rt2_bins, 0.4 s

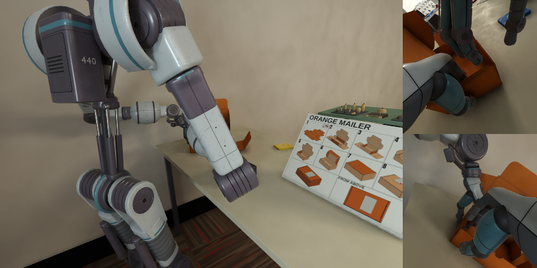R 520 76 103, 27 19 -94, 81 48 33, 55, tips 21 20 153, 30 96 155, 6 96 154. L 610 132 30, 2 1 -100, -35 94 1, 3, tips 22 -48 151, 29 -72 154, 7 -72 153. Base. Camera -433 -581 481, 82 50 -29, 50 -86 -9

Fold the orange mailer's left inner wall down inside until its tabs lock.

0 131 129 125 128 128 127 137 128 128 128 128 128 128 128 128 128 128 128 128 128 128 128 255 128 128 128 128 128 128 128 128 128 128 128 128
